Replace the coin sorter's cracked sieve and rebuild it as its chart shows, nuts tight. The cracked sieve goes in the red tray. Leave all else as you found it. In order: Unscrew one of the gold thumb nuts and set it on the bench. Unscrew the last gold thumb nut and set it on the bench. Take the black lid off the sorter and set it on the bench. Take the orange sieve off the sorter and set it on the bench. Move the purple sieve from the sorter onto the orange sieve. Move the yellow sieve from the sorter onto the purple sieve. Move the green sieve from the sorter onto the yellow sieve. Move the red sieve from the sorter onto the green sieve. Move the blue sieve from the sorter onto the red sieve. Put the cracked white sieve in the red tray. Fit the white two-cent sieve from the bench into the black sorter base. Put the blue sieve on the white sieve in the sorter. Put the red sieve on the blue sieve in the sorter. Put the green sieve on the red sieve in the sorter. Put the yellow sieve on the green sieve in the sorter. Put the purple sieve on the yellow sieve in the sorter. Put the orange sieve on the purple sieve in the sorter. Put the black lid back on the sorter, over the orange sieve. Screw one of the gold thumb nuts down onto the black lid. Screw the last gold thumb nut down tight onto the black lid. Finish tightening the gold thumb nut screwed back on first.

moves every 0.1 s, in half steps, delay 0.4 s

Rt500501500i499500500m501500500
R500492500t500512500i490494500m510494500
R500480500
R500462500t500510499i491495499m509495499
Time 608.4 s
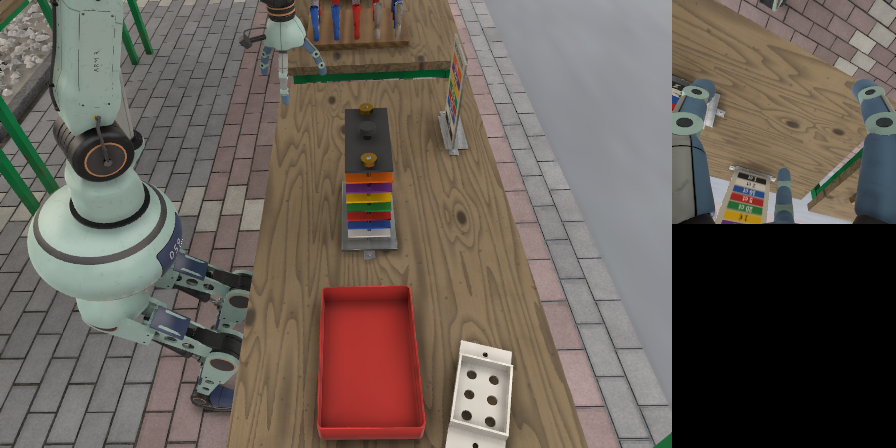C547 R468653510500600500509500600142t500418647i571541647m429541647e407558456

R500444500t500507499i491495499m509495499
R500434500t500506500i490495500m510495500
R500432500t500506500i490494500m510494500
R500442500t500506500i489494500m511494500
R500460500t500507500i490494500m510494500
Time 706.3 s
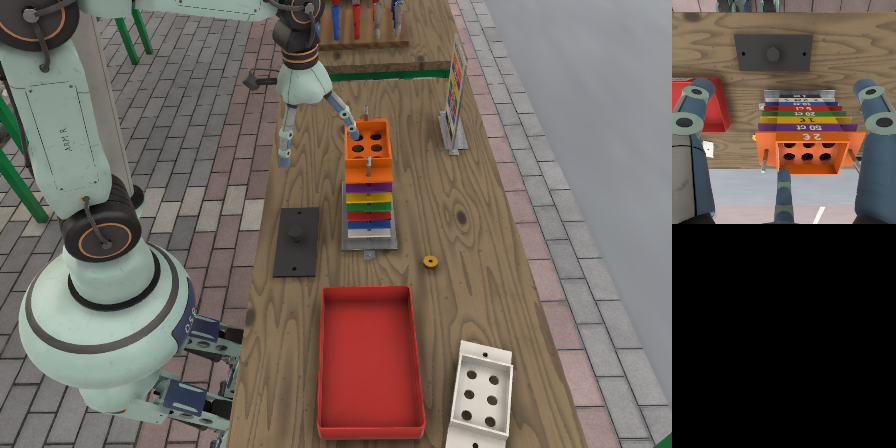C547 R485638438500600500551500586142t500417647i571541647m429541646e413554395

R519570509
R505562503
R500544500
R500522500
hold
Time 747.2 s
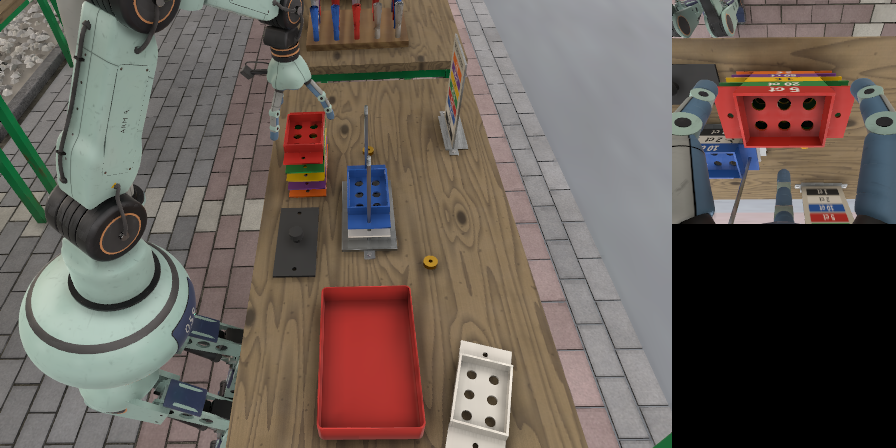C547 R470662489500600500552500585142t500420647i571540647m428541646e429563421

R567470423
R568494421
R568516423
R563540426
R555560435
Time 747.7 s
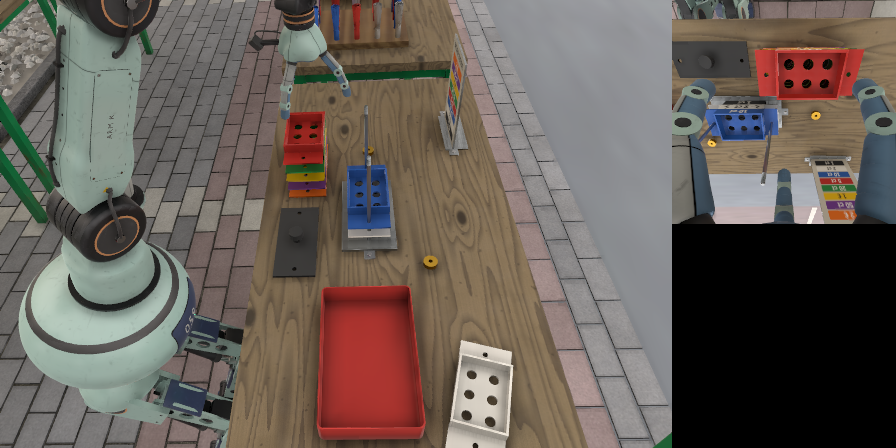C547 R482641475500600501552500585142t500418647i571541647m429542646e426559411

R546578446
R537592457
R525602472
R514604483
R506602492
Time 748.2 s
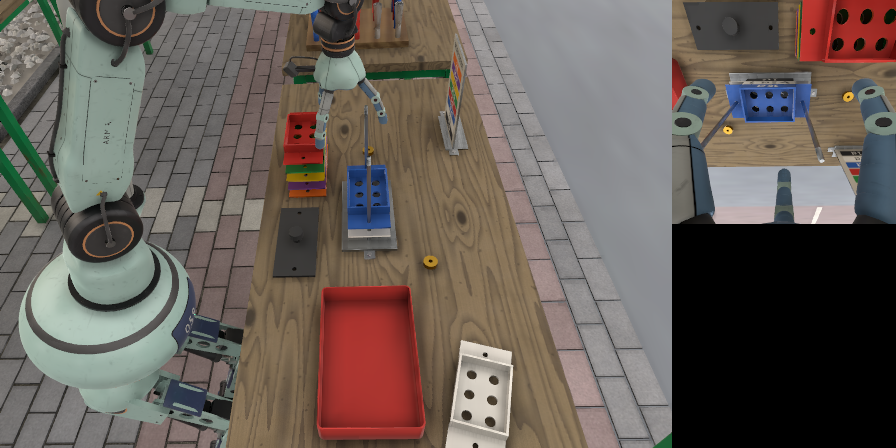C547 R499648455499600501552500585142t500418647i571541647m429542646e431560407

R503594497499498498500
R500572500
R500546500
R498522501
R500506500
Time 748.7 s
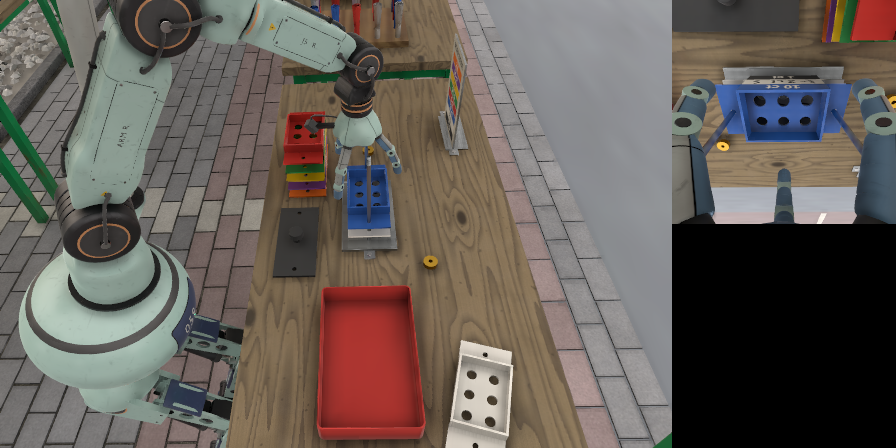C547 R505675448500600500552500585142t500418647i571541647m429542646e441566411

hold
hold
Rt500512500i490494500m511493500
hold
Rt500511500i491495500m510494500
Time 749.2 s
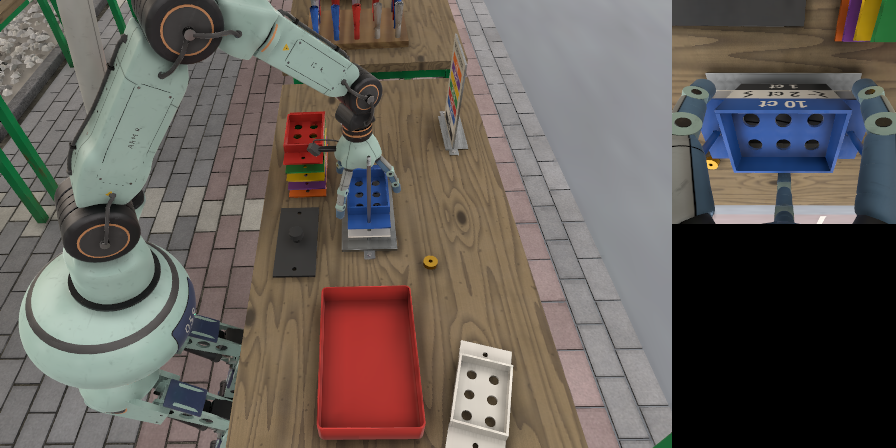C547 R505686448500600500551500586142t500418647i571541647m429542646e446570413

Rt500507500i491496499m510494500
Rt500506500i491495499m500500501
Rt500505500i500500499m499500500
Rt500507500i503503500
Rt500508500m501500500
Rt500502500i498499500m502499500
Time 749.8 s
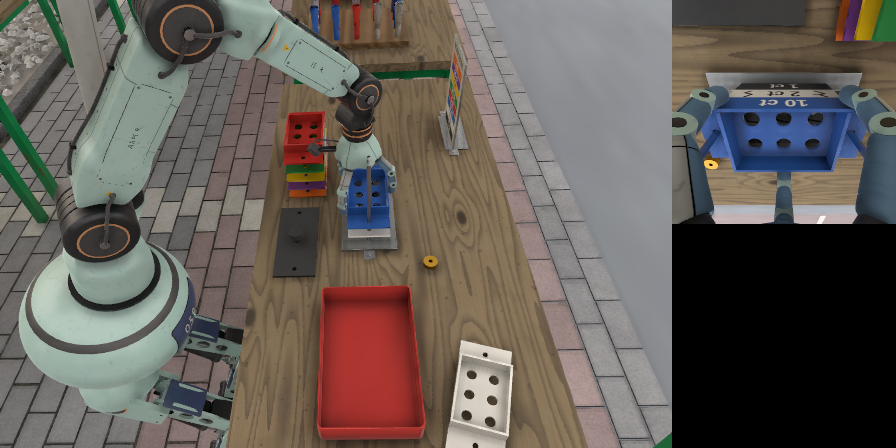C547 R506686448500600500551500586121t500432647i559534647m440535646e446570413

Rt500500501i490494501m508495502
Rt500504501i484491501m514491503
Rt500509501i484491501m517490503
Rt500510500i487495500
Rt500511500m518489502
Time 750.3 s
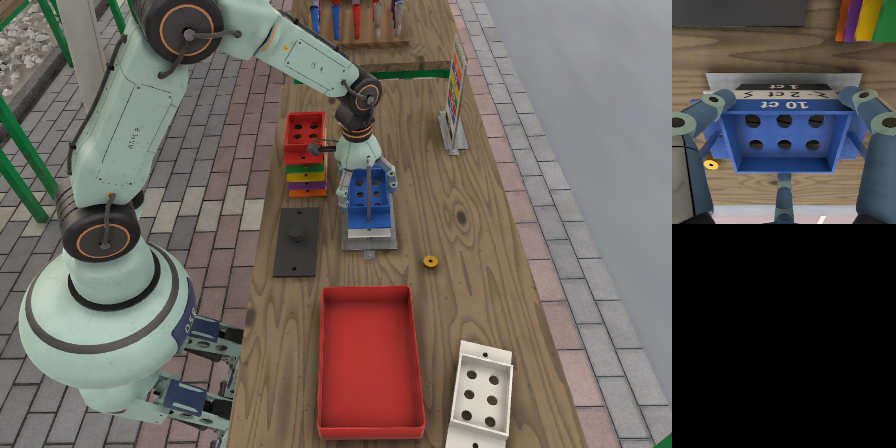C547 R505686448500600500551500586119t500438647i559534647m438537646e446570413

Ri490499500m518488501
Ri490500500m517487501
hold
R500492500m516486502
R500476500
R500452500t500508500i488496500m518489502
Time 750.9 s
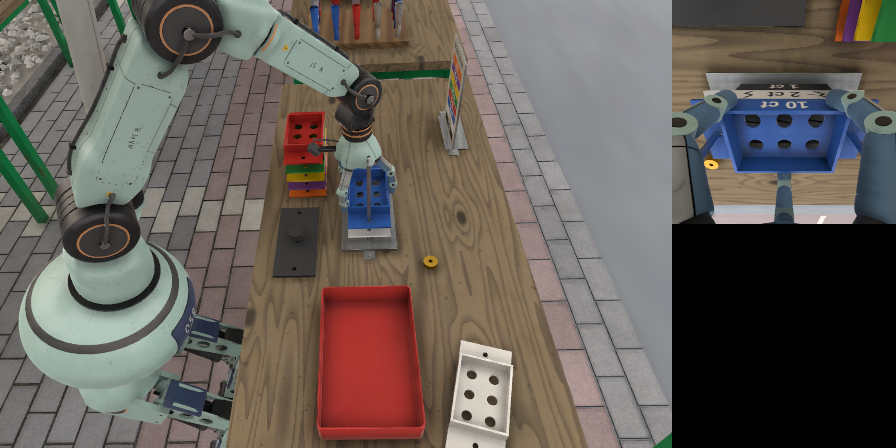C547 R505686448500600500551500586109t500439647i551526647m439535646e446570413

R500426500
R500410500
R500398500
R500394500
R501394502
R501394502
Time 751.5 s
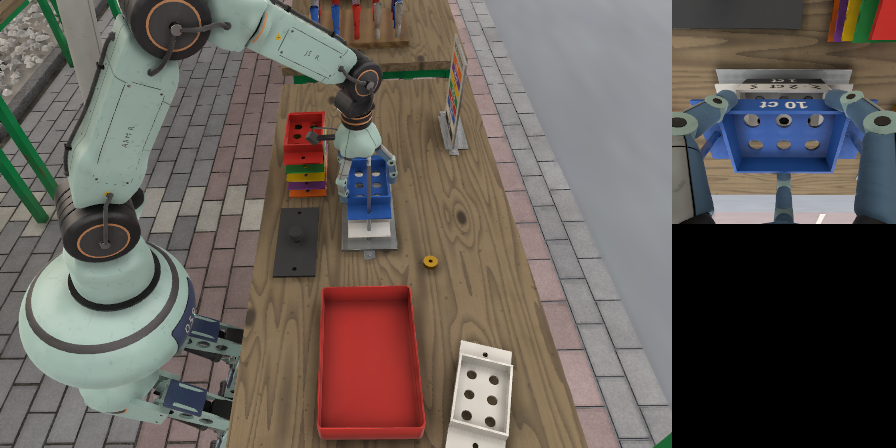C547 R505676448500600500551500586108t500439647i550525647m439535646e442567411

R500396500
R495412506i489500500
R484434517
R468462539
R451490559
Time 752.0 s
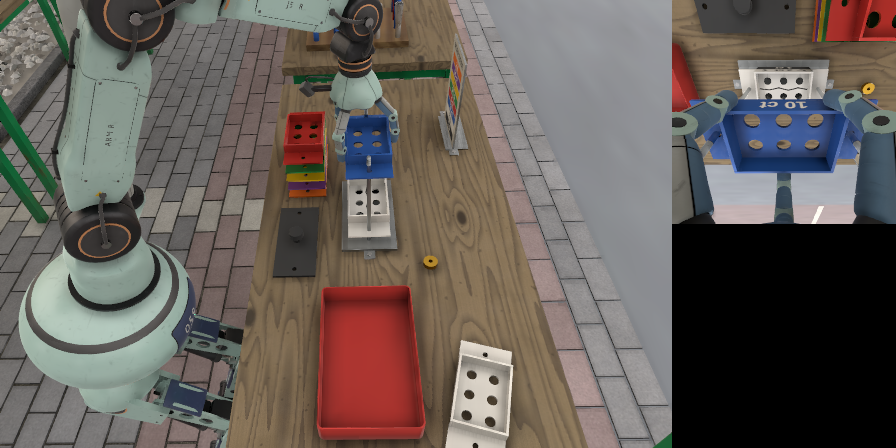C547 R505648448500600500551500586108t500440647i549524647m439535646e433561406

R439514573
R435528576
R437540574
R439548573i488501500m518488502
R439554573
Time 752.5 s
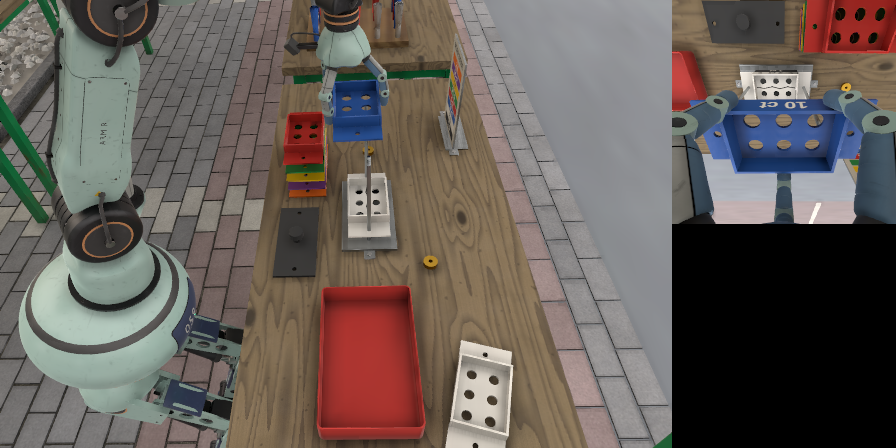C547 R499634456500600500551500586107t500440647i549524647m439535646e428559406

R440558571
R446560562
R452564556
R465560542i489497499m519489502
R478548525
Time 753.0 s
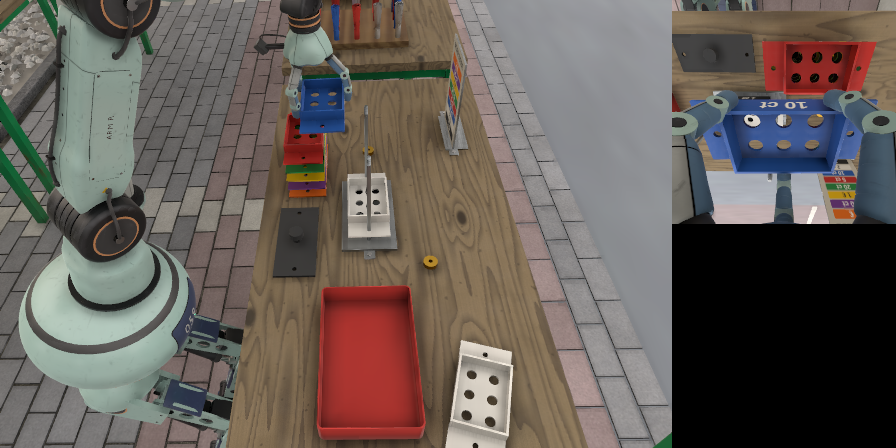C547 R481645476500600499551500586107t500440647i549524647m439535646e427559412

R491530511
Ri489499500
hold
hold
hold
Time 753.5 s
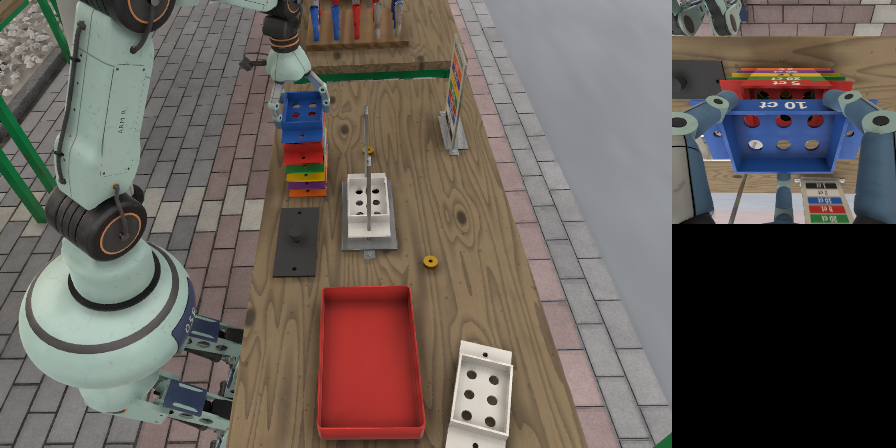C547 R470661489500600499551500586107t500440647i549523647m439535646e429563421

R500508500
R498518501500502500500i489501500
R498526501
R498528501
R498522501
